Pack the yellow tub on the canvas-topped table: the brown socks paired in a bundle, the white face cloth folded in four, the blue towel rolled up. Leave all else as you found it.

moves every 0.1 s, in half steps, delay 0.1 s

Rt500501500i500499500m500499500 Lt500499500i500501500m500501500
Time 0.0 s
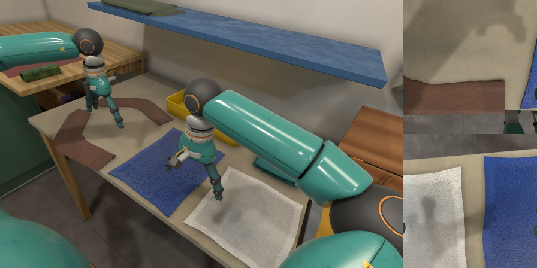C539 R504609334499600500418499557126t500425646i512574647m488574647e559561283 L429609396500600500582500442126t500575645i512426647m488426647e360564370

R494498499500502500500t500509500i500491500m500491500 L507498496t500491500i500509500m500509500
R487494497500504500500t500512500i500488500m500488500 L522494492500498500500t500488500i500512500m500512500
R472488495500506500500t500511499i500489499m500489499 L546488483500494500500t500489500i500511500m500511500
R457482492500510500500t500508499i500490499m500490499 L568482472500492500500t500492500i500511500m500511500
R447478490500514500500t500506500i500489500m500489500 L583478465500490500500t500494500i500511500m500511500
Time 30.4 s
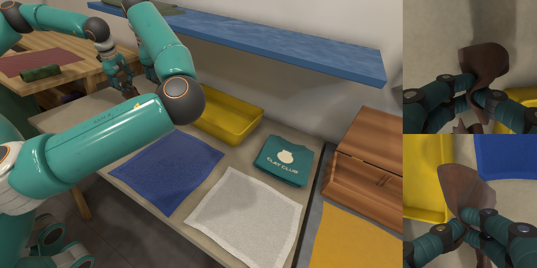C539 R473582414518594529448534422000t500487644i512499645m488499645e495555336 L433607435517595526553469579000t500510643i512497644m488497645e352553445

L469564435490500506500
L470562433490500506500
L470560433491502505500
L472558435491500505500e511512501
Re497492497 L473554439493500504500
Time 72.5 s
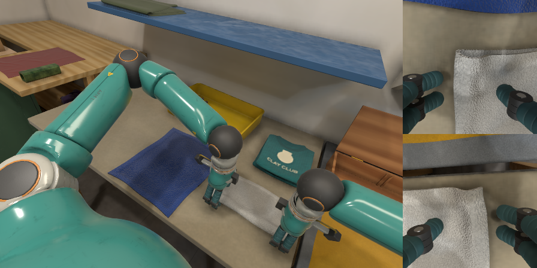C539 R565629315512598517444521420052t500465646i512534647m488534647e612570253 L527629342512598517562479575052t500535645i512466646m488466646e461558376

R504456492492498506500 L510460497495532509500
R509468489494498505500 L517474499498534507500
R512476490495500504500 L523484499499536506500
R512480490497500503500 L524488498498536504500
R513480487497500503500 L524490498498536504500
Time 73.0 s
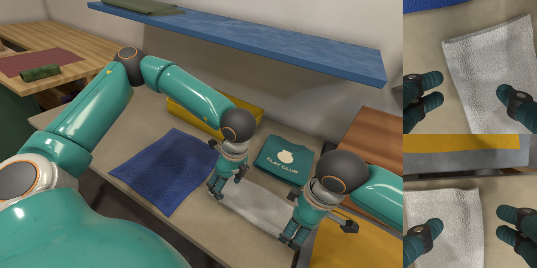C539 R567621312507599512444514418052t500465646i512534647m488534647e611567248 L531622341509599511584486552052t500535645i512466646m488466646e463557375

R513480487497500503500 L524490501498536504500
R514480488496500501500 L526488499498536504500
R514480491496500501500 L526490499500538503500
R512480490495500504500 L523490499500538503500e519500492
R514480488495500504500 L523490499498536504500e519500492
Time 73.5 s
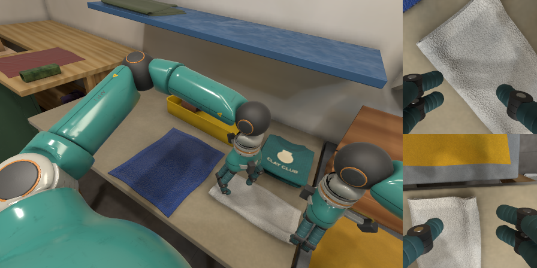C539 R570615309505600508444510418052t500465646i512534647m488534647e611565244 L538619340508599507597491521052t500535645i512466646m488466646e468559374

R514480488 L526488499499536506500e521500491
R514480488496500501500 L526490499499536506500
R514480488497500503500 L524488498500536503500
R512480490497498503500 L524490498500536503500
R511480488495498504500 L523490499498536504500
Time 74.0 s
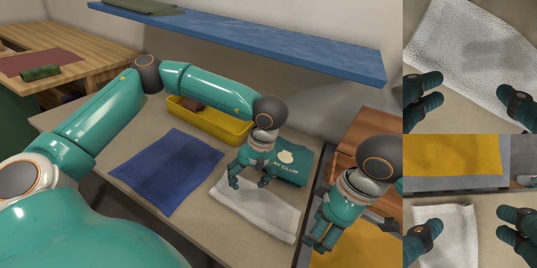C539 R574610306503600505444506417052t500465646i512534647m488534647e611564240 L544616340505600503599495487052t500535645i512466646m488466646e474560371

R514480488495500504500 L526490499498536504500
R514480488496500501500 L524490501498536504500
R512480490496500501500 L524490498500536503500
R512482490497500503500 L523488499500536503500
R512484490497500503500 L523490499500534503500
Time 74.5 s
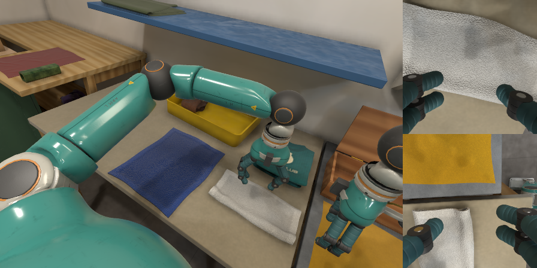C539 R577604303500600502445502417052t500465646i512534647m488534647e611563237 L551613340502600501589499455052t500535645i512466646m488466646e481561368

R509486492 L517494499500524503500
R506490495 L510496499500516503500
hold
R500500500498500501500 L500498500
hold
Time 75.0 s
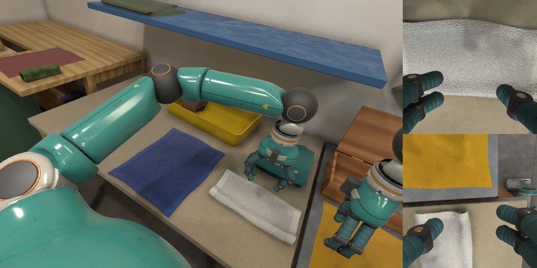C539 R579602302499600500445500417052t500465646i512534647m488534647e611563236 L553612339500600500582500443052t500535645i512466646m488466646e484562366

R500500500
L500502500
L500514500
L499530498
L497554497
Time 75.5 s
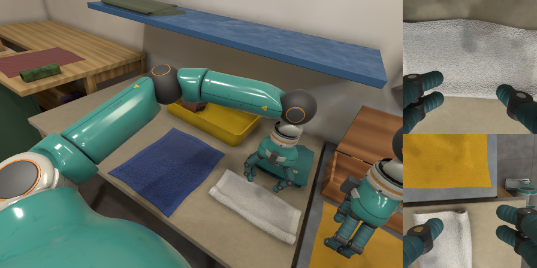C539 R579602302499600500445500417052t500465646i512534647m488534647e611563236 L553615339500600500583500444052t500535645i512466646m488466646e484563366

L497572497
L497576497
L497566497
L497550497
L499536498
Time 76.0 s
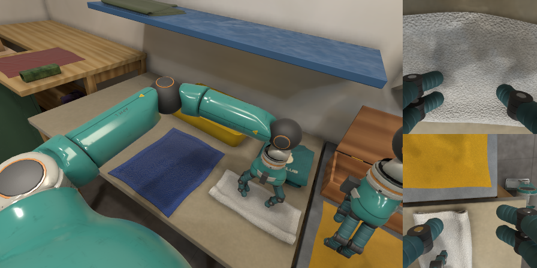C539 R579602302499600500445500417052t500465646i512534647m488534647e611563236 L552632339500600500583500444052t500535645i512466646m488466646e484572369

L500522500
L500514500
L500510500i500500501m500500501
hold
Lt500500501
hold
Lt500496501i500504501m500504501
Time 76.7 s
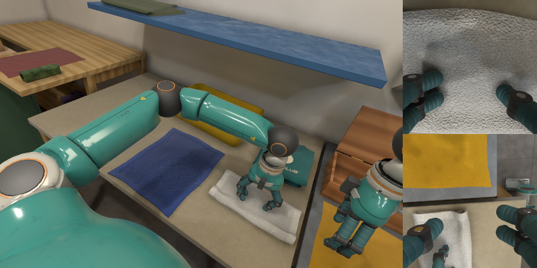C539 R579602302499600500445500417052t500465646i512534647m488534647e611563236 L552634339500600501583501444051t500535646i512466647m488466647e484573369

Lt500495500i500505500m500505500
Lt500494500
L500510500499502498500t500494500i500505500m500505500
L500510500t500494500m500505500
Lt500494499i500505500
Lt500493499m500505500
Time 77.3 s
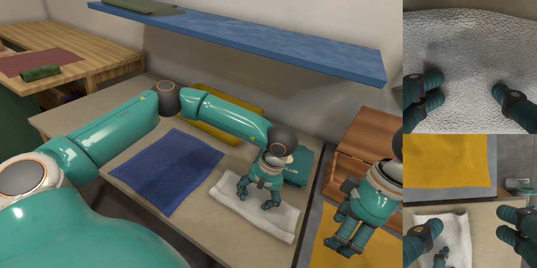C539 R579602302499600500445500417052t500465646i512534647m488534647e611563236 L552634339500600501582500443045t500529646i512467647m488467647e484573369

Li500505500
Lt500494500i500501500m500505500
Lt500495500m500501500
Lt500494500
Lt500494500
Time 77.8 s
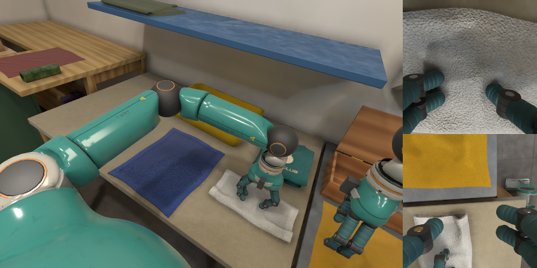C539 R579602302499600500445500417052t500465646i512534647m488534647e611563236 L552634339500600501582500443040t500524646i512466647m488467647e484573369

Lt500494500i500501500m500501500
Lt500493499m500501500
Lt500493499i500501500
Lt500493499m500501500
Lt500494500i500501500
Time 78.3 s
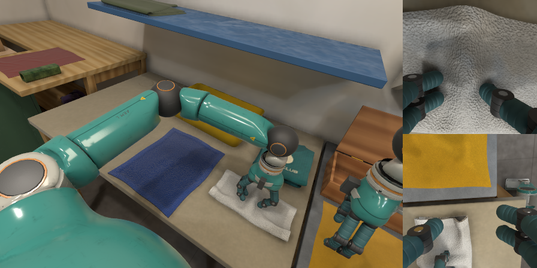C539 R579602302499600500445500417052t500465646i512534647m488534647e611563236 L552634338500600501582500443033t500516646i512466646m488466647e484573369

Lt500494500
Lt500494499
Lt500496499i500500501m500501500
Lt500489495i500508499m500508499
Lt500481490i500517497m500517497
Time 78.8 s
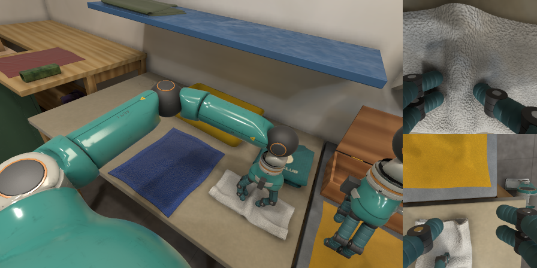C539 R579602302499600500445500417052t500465646i512534647m488534647e611563236 L552634339500600501582500443026t500510645i512466646m488466646e484573369

Lt500475485i500523494m500523494
L502498499t500482489i500521495m500521495
L502484499t500487493i500516496m500517495e498486501
Re499496498 L500460500499496498500i500515496e495472497
L498438504500490500500t500486493i500515496m500516496
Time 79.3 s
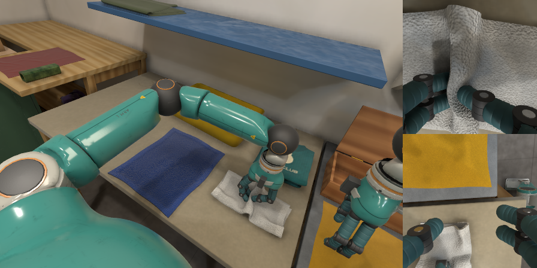C539 R579602302499600500445500417052t500465646i512534647m488534647e610562236 L552631339500600500583500444002t500496639i512477645m488477645e484571369

L496418508500482500500t500486492i500516495m500517495
L496404511499474498500
L492408515500468497500t500485491i500517494m500518494
L485420520502466496500
L475442529504468492500
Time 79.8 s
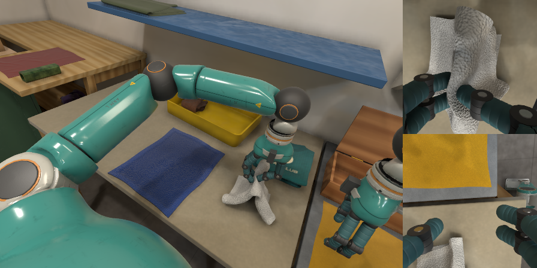C539 R579602302499600500445500417052t500465646i512534647m488534647e610562236 L550608342502600501594498466001t500496640i512477645m488477646e479559368

L467464535507470486500t500485490i500518494
L462480542508470485500m500519494
L461484543510470484500
L461486543510470484500
L461486543509470482500t500484490e433484517
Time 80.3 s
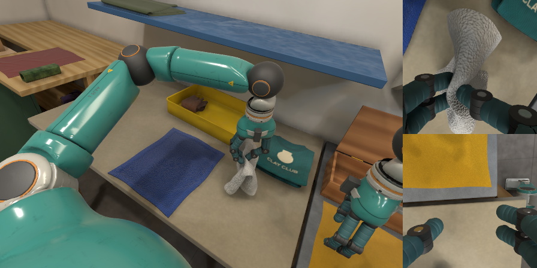C539 R579602302499600500445500417052t500465646i512534647m488534647e610562236 L541601353515598511599485493001t500496640i512478645m488478646e463554374

L461488543509470482500
L461488543510470484500
L462488542510472484500m500519493
L461486543510472484500i500518494
L461486543510470484500t500484489
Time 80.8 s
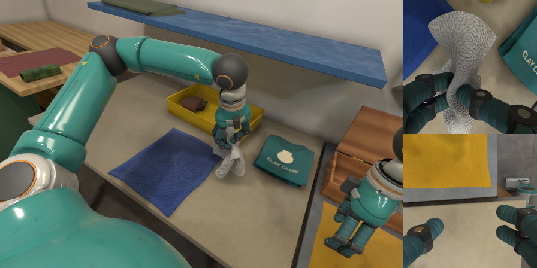C539 R579602302499600500445500417052t500465646i512534647m488534647e610562236 L530598365526593525594469517000t500495641i512479645m488478646e446552378

L462486542510470484500
L462488542510470484500t500483489
L462488542509470482500
L464488541509472482500e451498497
L467488538508474485500e458496496
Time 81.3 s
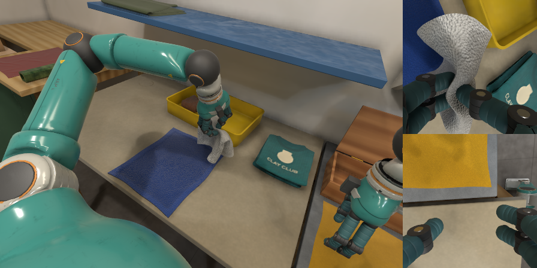C539 R579602302499600500445500417052t500465646i512534647m488534647e610562236 L520594377532585541579452538000t500495641i512479646m488478646e432552378

L475492529507480489500m500520493
L483496520505486493500
L492498509
hold
hold
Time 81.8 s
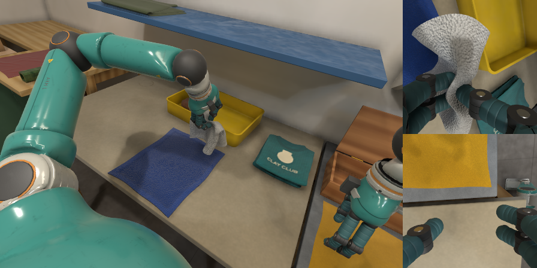C539 R579602302499600500445500417052t500465646i512534647m488534647e610562236 L516593382532582548572446544000t500495641i512479646m488478646e427552378

hold
L500500500
hold
hold
hold
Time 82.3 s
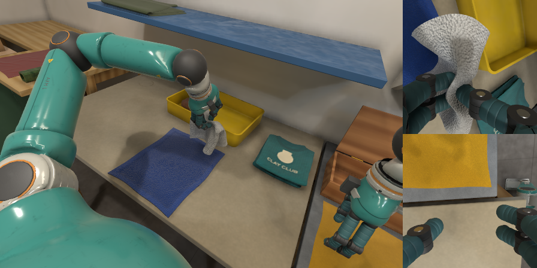C539 R579602302499600500445500417052t500465646i512534647m488534647e610562236 L516593382532582548572446544000t500495641i512479646m488478646e427552378

hold
hold
hold
hold
hold
L503498513502496493500
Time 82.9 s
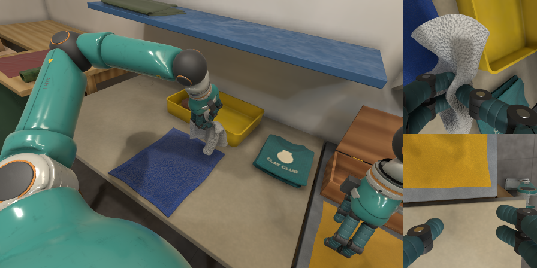C539 R579602302499600500445500417052t500465646i512534647m488534647e610562236 L516593382532582548572446544000t500495641i512479646m488478646e427552378

L507498528504494489500
L514496548507492481500
L518494566509488474500
L520492577511484470500
L523492580511484467500e485520504
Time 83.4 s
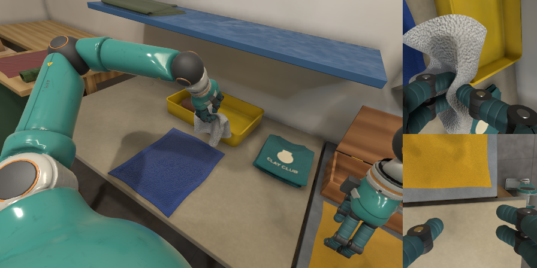C539 R579602302499600500445500417052t500465646i512534647m488534647e610562236 L521591396542571556556431546000t500495641i512479646m488478646e424557379

L527494582513486468500i500518493e491518505
L530498582513488471500
L541506583512492477500t500482488
L551516585510494484500
L559522586508498488500e550524513
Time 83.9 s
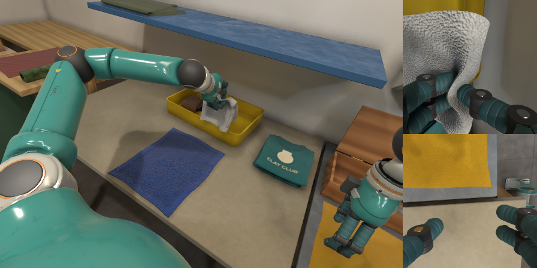C539 R579602302499600500445500417052t500465646i512534647m488534647e610562236 L531591419551554567533416543000t500496641i512479645m488478646e427563382

L563524585509500492500
L565526587509500495500
L565526587506500495500
L561526582505500496500e572528502
L557526575e578524497
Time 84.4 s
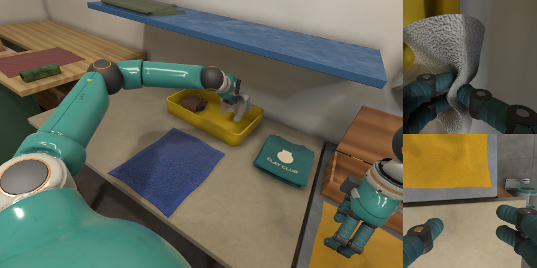C539 R579602302499600500445500417052t500465646i512534647m488534647e610562236 L548598442553548570529412539000t500496642i512479645m488479646e445571384

L546524558e566522495
L531526540498500501500e550520495
L510524512495500504500e520508496
L491528486490500506500
L479528468485500510500
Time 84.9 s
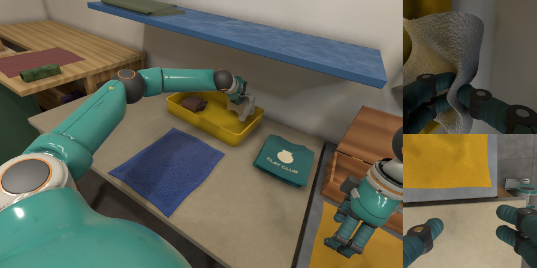C539 R579602302499600500445500417052t500465646i512534647m488534647e610562236 L554605450552552568531415542000t500495642i512479646m488479646e454574383

L469532460482500513500
L468534456480500514500
L468538459480500517500
L471542459479500518500
L471546462476500518500
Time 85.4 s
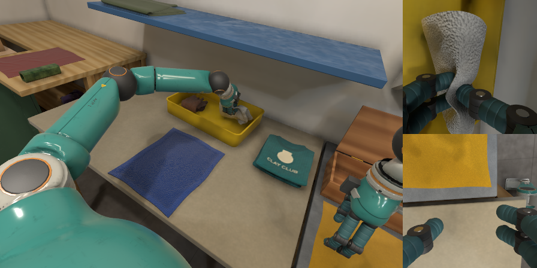C539 R579602302499600500445500417052t500465646i512534647m488534647e610562236 L546615439543570557542428555000t500495641i512479646m488478646e449573384

L475548466477498516500
L477548470477500516500m500520493
L483546473477500516500
L486542480480500514500
L490534488485500510500i500519493
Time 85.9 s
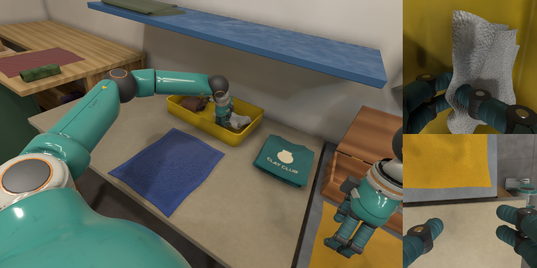C539 R579602302499600500445500417052t500465646i512534647m488534647e610562236 L540628431532585542551448568000t500495641i512479646m488478646e450576384

L494522492491500508500
L497508497495500504500
L499504498
hold
hold
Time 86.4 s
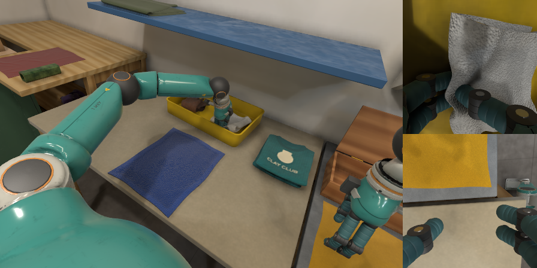C539 R579602302499600500445500417052t500465646i512534647m488534647e610562236 L539631429529588538553453570000t500495641i512479646m488478646e451577384

L500500500
hold
L500498500t500487492i500517494m500518494
L500494500t500506500i500507497m500507497
L500492500t500523504i500495500m500495500
Lt500535504i500491500m500491500
Lt500534503i500488501m500489501
Lt500518501i500493501m500493501
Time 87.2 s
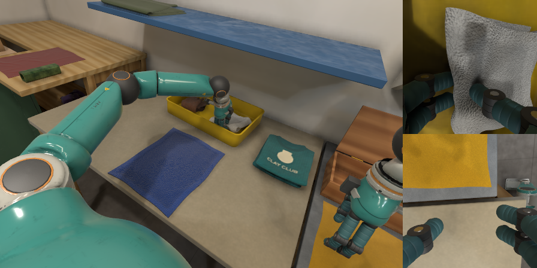C539 R579602302499600500445500417052t500465646i512534647m488534647e610562236 L539630429529588538553453570030t500521645i512474646m488474646e451576384

Lt500506500m500497500
Li500500501
Lt500499500i500501500
L500496500i500501500
L500490500502500499500
L501480502503500497500
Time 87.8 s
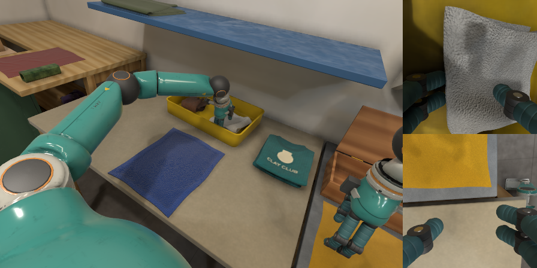C539 R579602302499600500445500417052t500465646i512534647m488534647e610562236 L539629429529588538553453570045t500532645i512469647m488469646e451576384

L501470502506500498500
L499458498509500495500e485472497
L494448492509500492500
L486440483511500491500
L480434470514500491500
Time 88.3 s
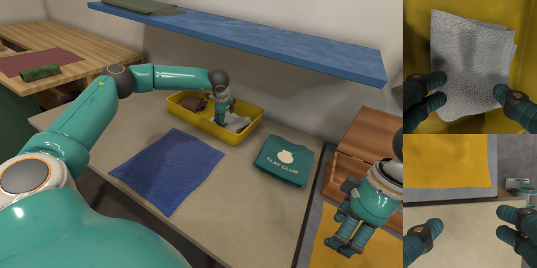C539 R579602302499600500445500417052t500465646i512534647m488534647e610562236 L538619429533584544550445567045t500532645i512469647m488469646e445569383

L472436461511500491500
L467446454506500495500
L467464457
L476478465
L486490480
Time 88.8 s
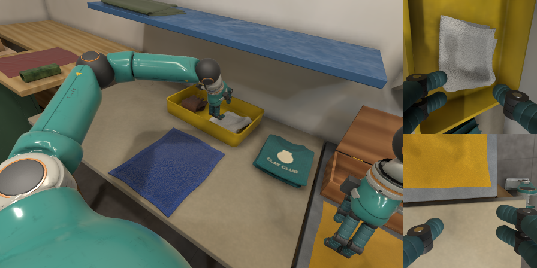C539 R579602302499600500445500417052t500465646i512534647m488534647e610562236 L530605418537578550547438562045t500532645i512469647m488469646e434563382

hold
L499500498
hold
hold
R495502512t500509500i500491500m500494500 L499500490495500504500t500495500i500506500m500505500
R489504527t500510500i500490500 L502500477490500506500
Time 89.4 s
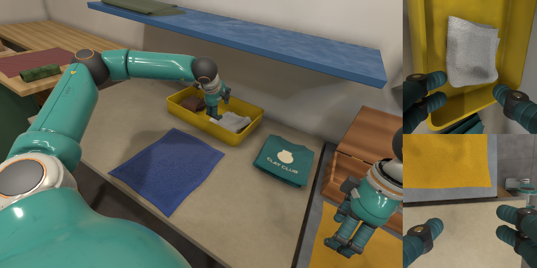C539 R579602302499600500445500417052t500465646i512534647m488534647e610562237 L529604416537579549548439563045t500531645i512470647m488469646e433563382

R483508551t500505500i500495500m500494500 L504502461485498510500t500495500i500505500
R475510570500500497500t500504500i500496500m500494500 L504504445479498515500t500499500i500501500m500501500
R469510581t500503499i500498499m500497499 L505504434476498518500t500493498i500506498m500505499
R467510585t500511497i500492498m500493498e483498589 L505504431473498517500t500499500i500501500m500502500e536484493
R467510585500502500500t500504499i500497499m500497499e477496587 L504504429473498517500t500495499i500504499m500503500
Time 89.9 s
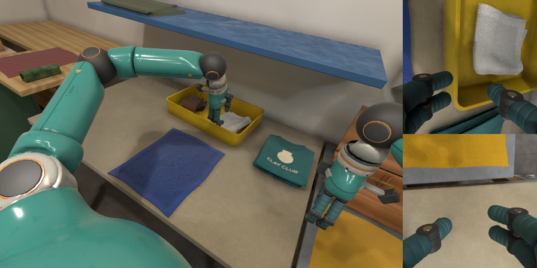C539 R572604319500600500445500417033t500475645i512525646m488526646e609562258 L529605402526590535553457573030t500524645i512477646m488475646e441560381

R467510585t500507498i500494499m500493499e472500586 L504506429474498519500t500502501i500498501m500500501
R470510585t500495502i500503501m500501501e468504584 L504506429473498520500
R470510585i500503501e464504579 L505506431471496519500
R469510581e462506573 L506504432473496517500
R471510574502502499500e460504567 L504504436477498516500
